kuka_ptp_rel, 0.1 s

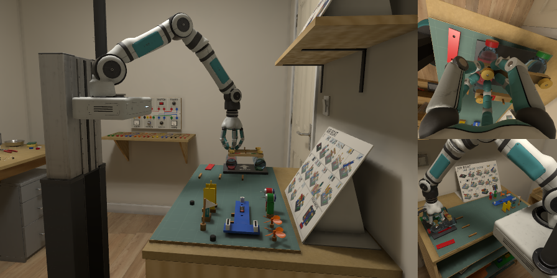R joints -36 50 91 0 39 75, 533 338 980, 0 0 -100, 78 -63 0, 32, tips 0 -24 146, 22 -7 147, 14 20 146, -14 19 146, -23 -8 147. Torso joints 861. Base. Camera 600 -1149 1245, -12 98 -15, 99 12 1

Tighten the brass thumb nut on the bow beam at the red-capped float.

PTP_REL {A1 0.01, A2 -0.07, A3 0.05, A4 -0.02, A5 -0.01, A6 -11.26}
GRIP(32.6)
SET_index({index_x 0.9, index_y 0.2, index_z 0.1})
